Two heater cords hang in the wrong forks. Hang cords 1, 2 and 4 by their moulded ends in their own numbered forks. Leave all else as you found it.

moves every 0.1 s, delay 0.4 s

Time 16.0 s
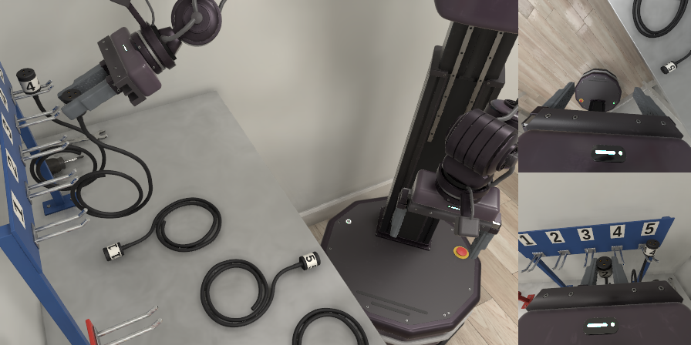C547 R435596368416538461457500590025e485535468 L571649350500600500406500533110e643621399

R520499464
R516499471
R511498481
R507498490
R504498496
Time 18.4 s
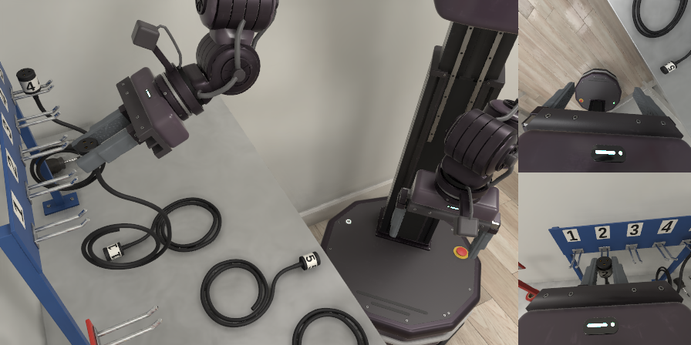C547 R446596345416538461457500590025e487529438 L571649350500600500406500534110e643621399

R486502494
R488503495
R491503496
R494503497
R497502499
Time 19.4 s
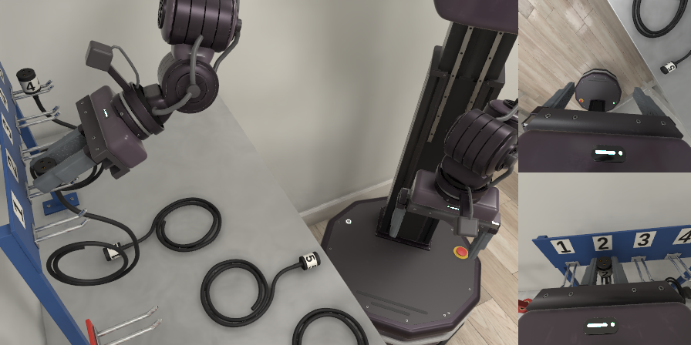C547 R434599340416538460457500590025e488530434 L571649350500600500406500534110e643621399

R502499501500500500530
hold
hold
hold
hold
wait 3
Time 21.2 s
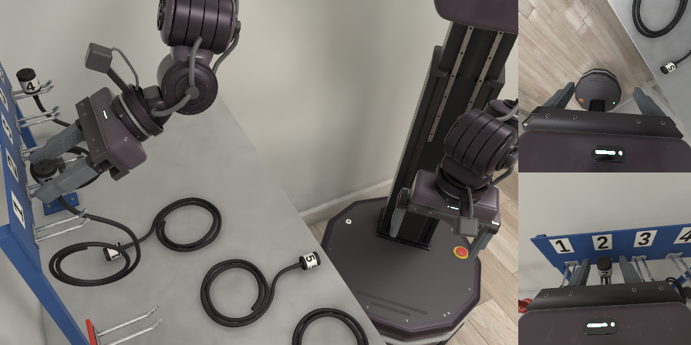C547 R434600340416538460457500590055e488530434 L571649350500600500406500534110e643621399

R506497503
R512496506
R519495511
R525495516
R527498523
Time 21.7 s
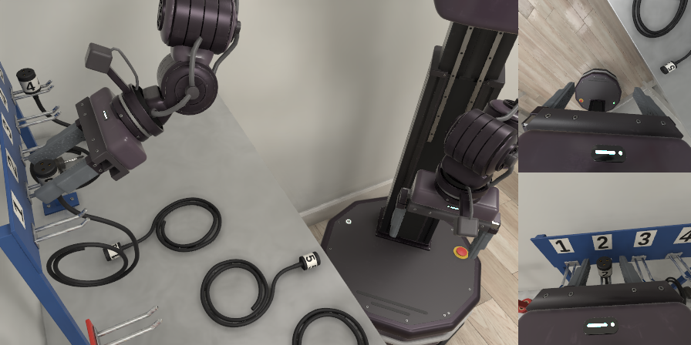C547 R434600340416538460457500590055e488530434 L571649350500600500406500534110e643621399

R524504531500500501500
R517511538
R511518543
R506520542501500500500
R505519538
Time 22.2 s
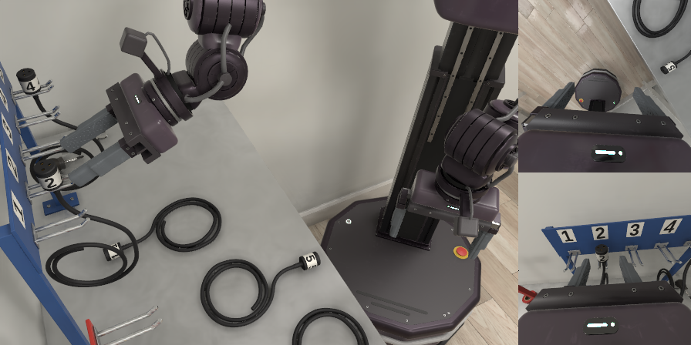C547 R445599349416538460457500590055e485531443 L571649350500600500406500534110e643621399

R506520535502500498500e502504530
R507524535503499495500e503495523
R508530531505499490500e504493515
R509536523508500485500e501514516
R510538511510499482500e497542521
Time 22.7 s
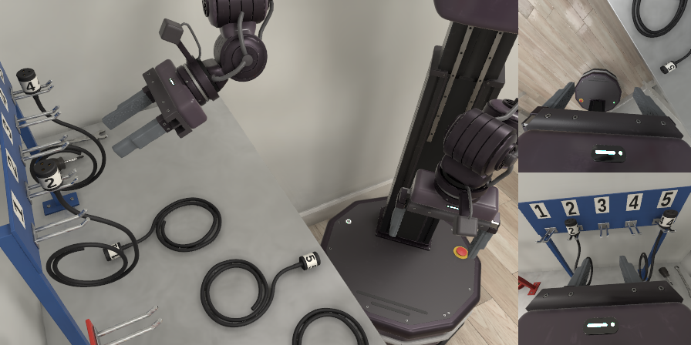C547 R449609370417538460457499590055e484536463 L571648351500600500406500534110e643621399

R507530503508499484500
R505523500507500486500e506575522
R507521499506500487500e511574512
R509522496506499487500
R508531494509499482500
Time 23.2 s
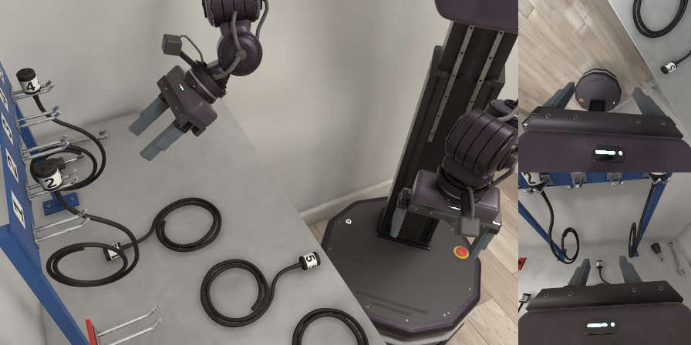C547 R454627380430562465455498589055e485548473 L571649350500600500406500534110e643621399

R508539490511499477500
R501539486510499479500
R490534485508499484500
R477528484505499490500
R468523483502500495500
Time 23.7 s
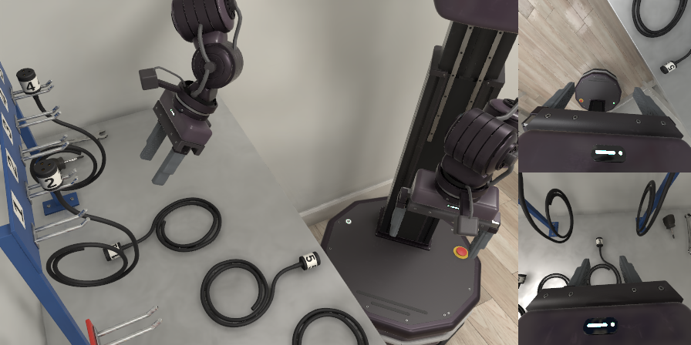C547 R456642378452585476453499588055e491582469 L571648351500600500406500534110e643621399

R466519485
R469515487500500500500
R476509491
R484505495
R492501500
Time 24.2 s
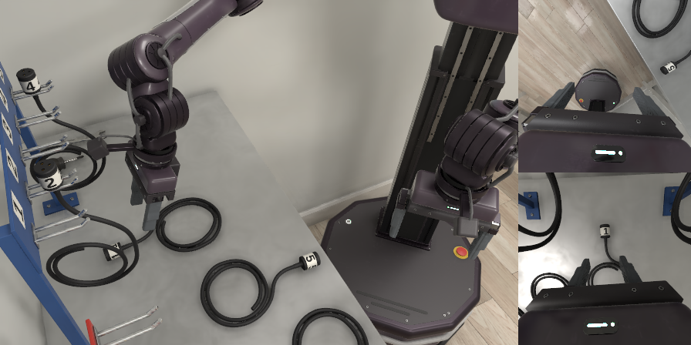C547 R446660368474595485451500587055e493589447 L571649350500600500406500534110e643621399

R498499502
hold
hold
hold
R500501501
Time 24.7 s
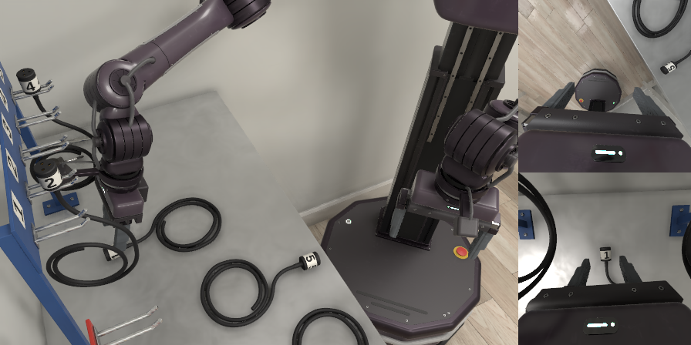C547 R437664364474595485451500587055e494588440 L571649350500600500406500534110e643621399

R499505500
R498510499
R497514499500501501500
R496516499
R496516499
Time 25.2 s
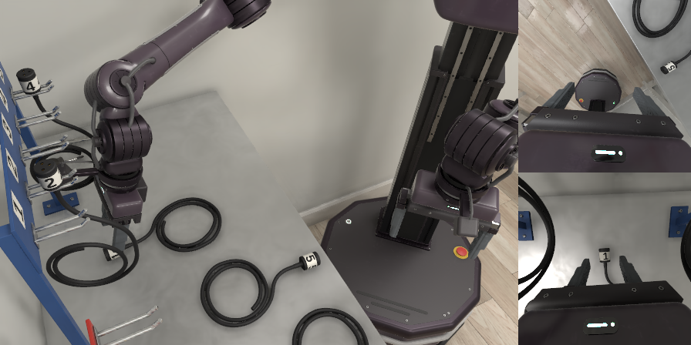C547 R436666364473595485451500587055e494589440 L571649350500600500406500534110e643621399

R497513500
R499510500499501500460
R500506500499501500460
R500502500500500500460
hold
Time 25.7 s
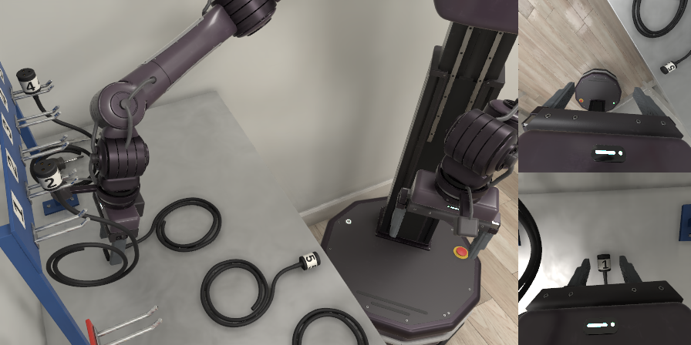C547 R433674363473595486452500588055e496590434 L571649350500600500406500534110e643621399

R502498501500500500461
hold
R502498502
hold
hold
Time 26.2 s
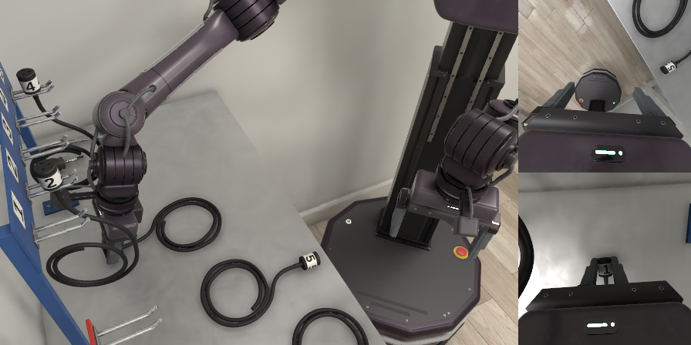C547 R433677363473595485452500588025e497590432 L571649350500600500406500534110e643621399

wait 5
R503494502
R505490503
R509483505499500502500
R513476506499500503500
R517472507497500506500
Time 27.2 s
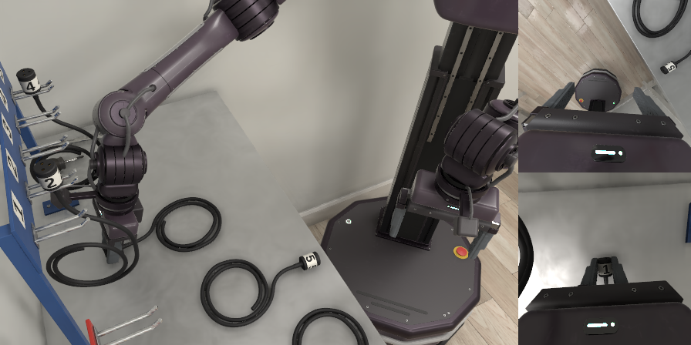C547 R433677363473595485453500588024e497590433 L571649350500600500406500534110e643621399

R520469508495501510500
R522467509493501515500
R522465507491501519500e492483545
R521463505490500522500
R519459503488500525500
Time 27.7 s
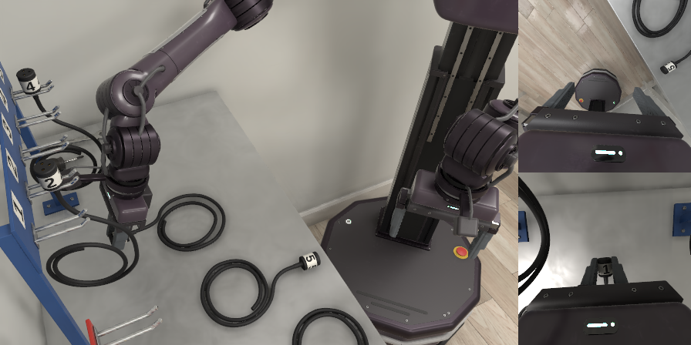C547 R438665365466592482453500588024e494591451 L571649350500600500406500534110e643621399

R516460501488500524500e489464520
R510466501490501519500
R505471500492501516500
R504473499493500515500
R503472499493500514500
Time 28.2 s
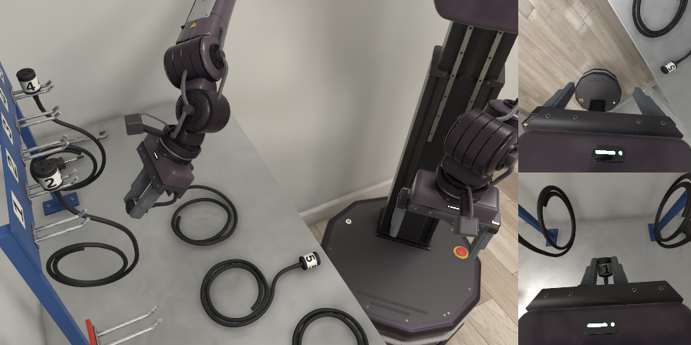C547 R449645368433567467454498589024e488575470 L571649351500600500406500534110e643621399

R503472499493500514500
R504472499493501514500
R503471499493501514500
R503473499494501513500
R503479498496501510500
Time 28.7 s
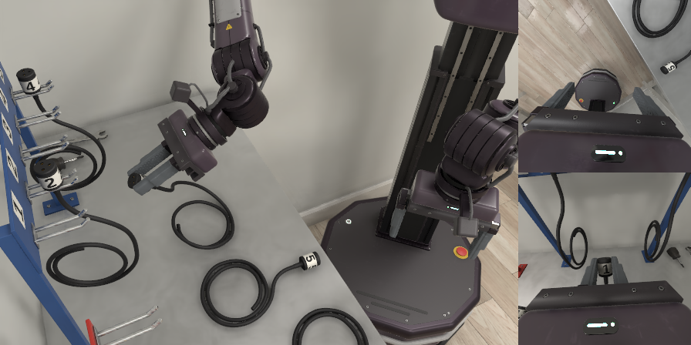C547 R452630368418540460456499590024e486570469 L571649350500600500406500534110e643621399

R503484497497500507500
R504485497498500505500
R505485497498500505500
R505486497498500505500
R507486494497500504500e506515495
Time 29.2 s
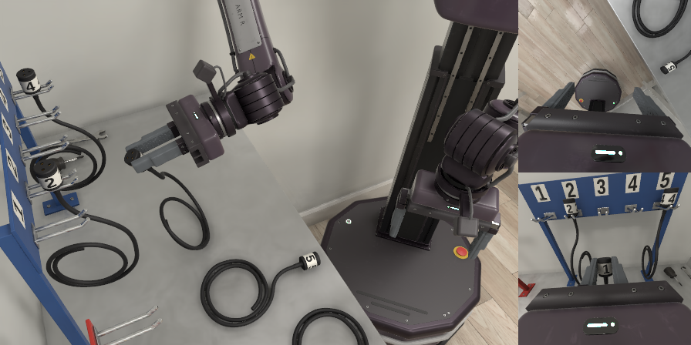C547 R453618367411519458457499590024e487576462 L571649350500600500406500534110e643621399

R506485494497500505500e513528504
R508480490498501505500e519537501
R513473480498501505500e522539488
R517472466498500504500e527541474
R518478458e532540464
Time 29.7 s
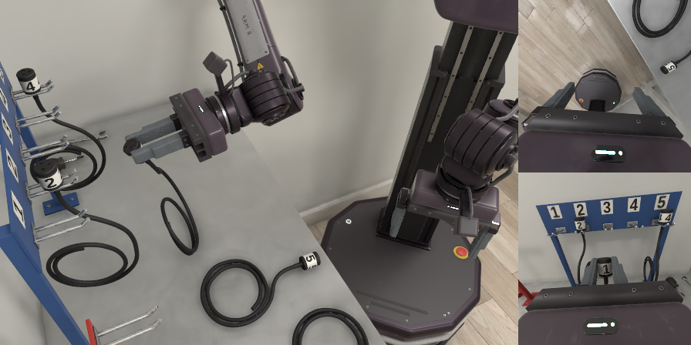C547 R455611365410510457456500590024e490584460 L571649350500600500406500534110e643621399

R513482455499500501500e535535460
R506483456e534527460
R497487462e527516466
R490491470e514504473
R488494480500499500500
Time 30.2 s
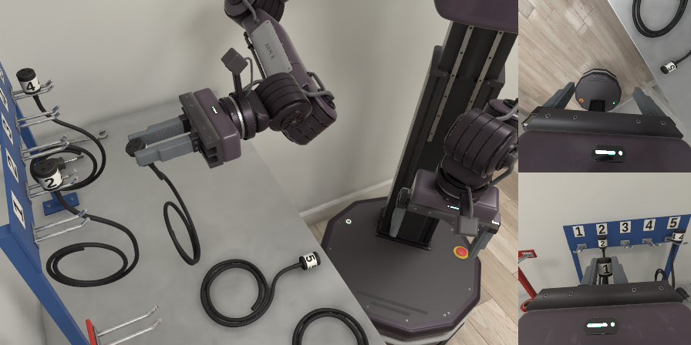C547 R462599349410504457457500590024e506605446 L571649350500600500406500534110e643621399

R490496489
R494498496
hold
hold
hold
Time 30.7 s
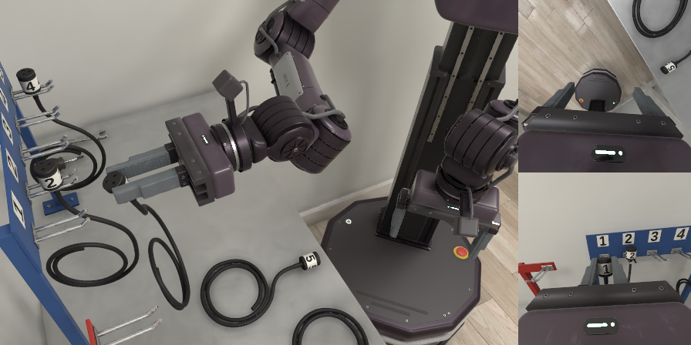C547 R458595331410503458458500591024e513608434 L571649350500600500406500534110e643621399

hold
hold
hold
R501498500
hold
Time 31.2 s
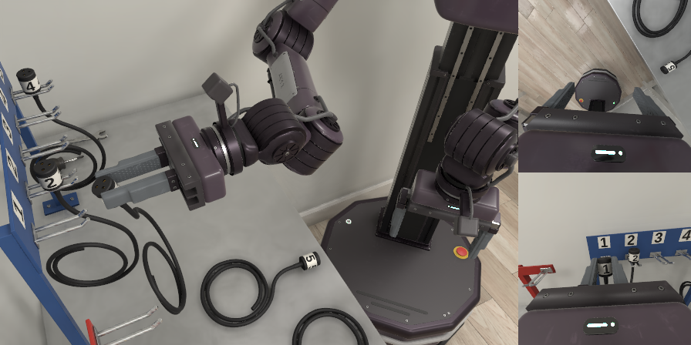C547 R457595331410503457457500590024e513608434 L571649350500600500406500534110e643621399

hold
hold
hold
R499498500
R497498499
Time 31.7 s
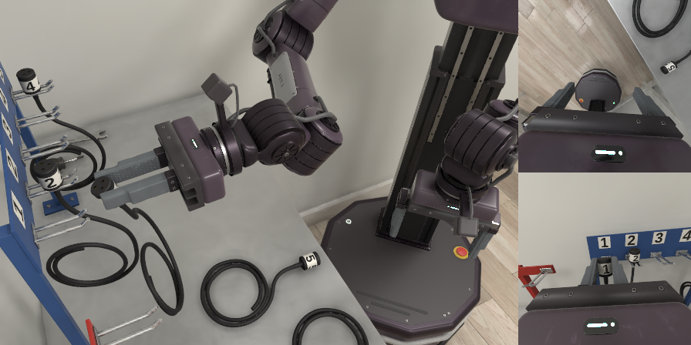C547 R457595330410503457457500590024e513608434 L571649350500600500406500534110e643621399

R494497498
R490497497
R487497495
R486498494
R486499494
R487501494
R487501494
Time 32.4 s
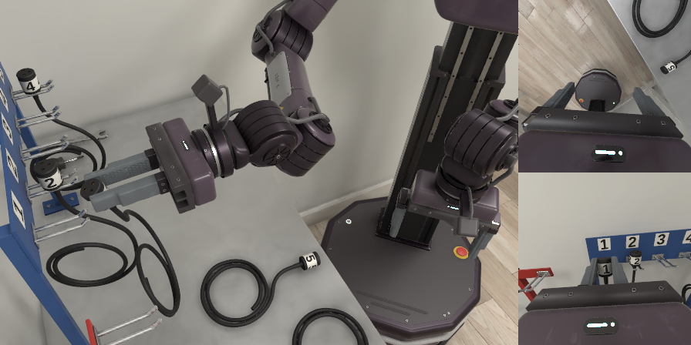C547 R452594329410503457457500590024e512607432 L571649350500600500406500534110e643621399

R489502495
R492504496
R494504497
R497502499
R499500500
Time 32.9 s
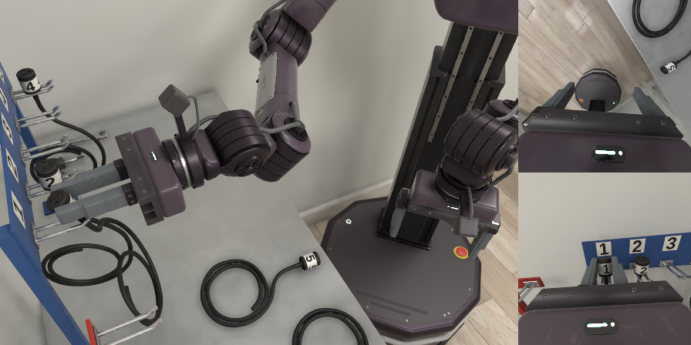C547 R444595325410503457457500590024e512605430 L571649350500600500406500534110e643621399

R501500501
hold
hold
hold
R502498501500500500531
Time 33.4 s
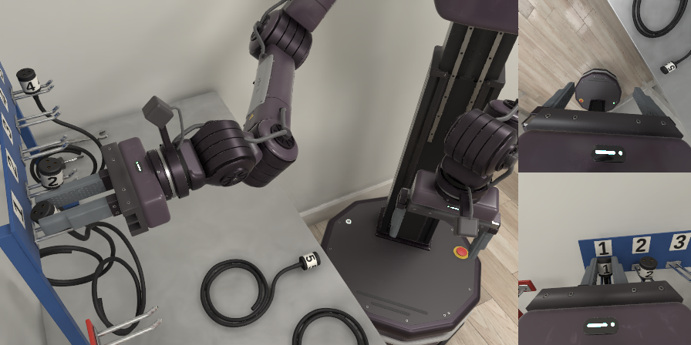C547 R441597323410503457457500590024e512605429 L571649350500600500406500534110e643621399

hold
hold
R501499501
hold
hold
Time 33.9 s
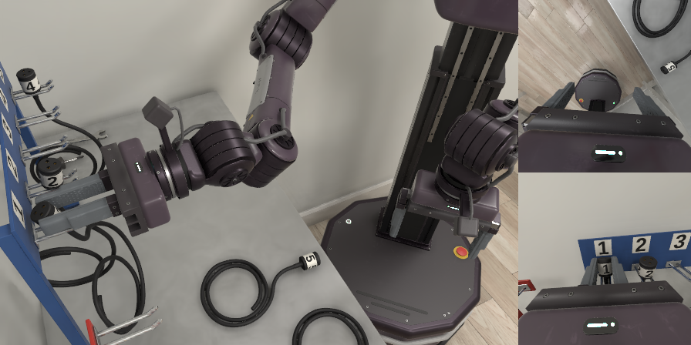C547 R441597323410504457457500590024e512605429 L571649350500600500406500534110e643621399

hold
hold
hold
hold
hold
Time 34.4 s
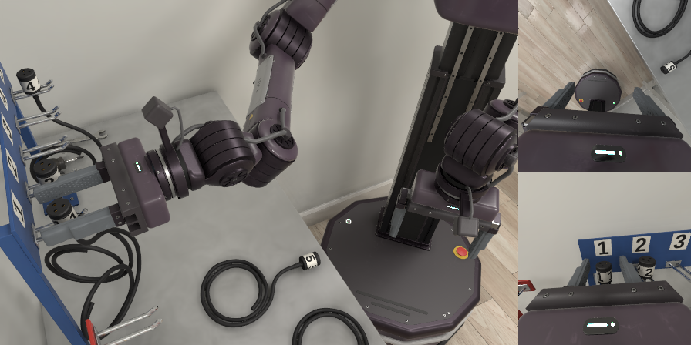C547 R441597323410503457457500590055e512605429 L571649350500600500406500534110e643621399

hold
hold
hold
hold
hold
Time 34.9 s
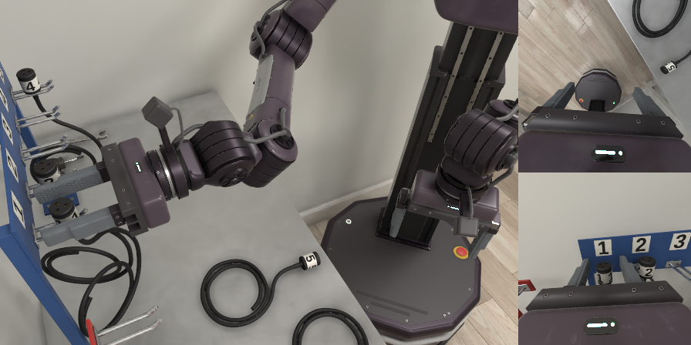C547 R441597323410503457457500590055e512605429 L571649350500600500406500534110e643621399

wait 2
R502498501
R506497503
R511496505
R518495510
R522493515500500500500
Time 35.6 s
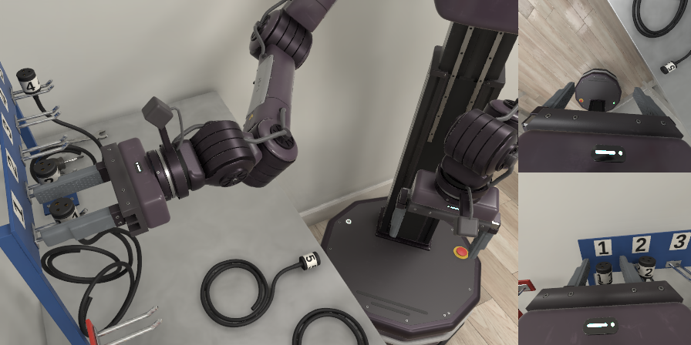C547 R441597323410503457457500590055e512605429 L571649350500600500406500534110e643621399

R520492523501500499500e495502517
R513492530501500497500e491500523
R500495537502500496500
R488498543502501495500
R481499546503501494500
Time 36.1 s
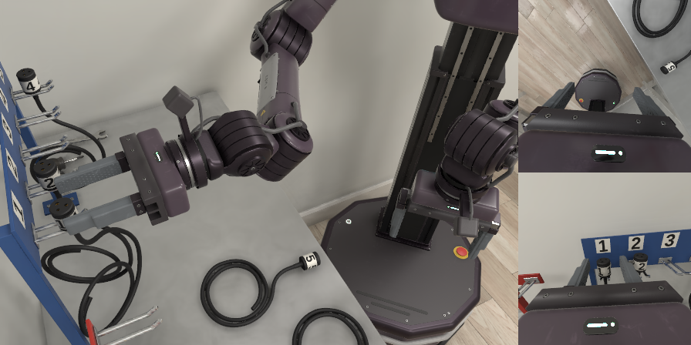C547 R449595329410504457457500590055e511607435 L571649350500600500406500534110e643621399

R479499545503500494500
R480499545503500494500
R480499546503500493500
R480499545503500493500
R479499545503500494500
